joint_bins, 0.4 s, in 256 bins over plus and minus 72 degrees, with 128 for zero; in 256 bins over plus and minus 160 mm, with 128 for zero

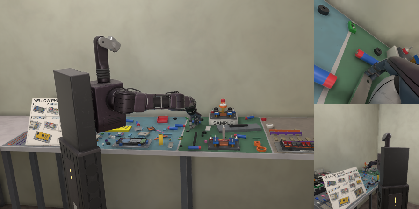R joints 79 0 -102 42 75 -39 27, 658 72 12, 0 0 -100, 90 43 1, 68, tips 13 1 105, 20 81 106, 5 82 105, -8 34 49, -18 34 44. Torso joints 613. Base. Camera -566 -1380 669, 53 81 -26, 82 -56 -5

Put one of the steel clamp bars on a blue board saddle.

141 139 127 149 131 120 133 161 128 128 128 129 126 128 128 128 128 128 129 127 128 129 127 129 128 128 128
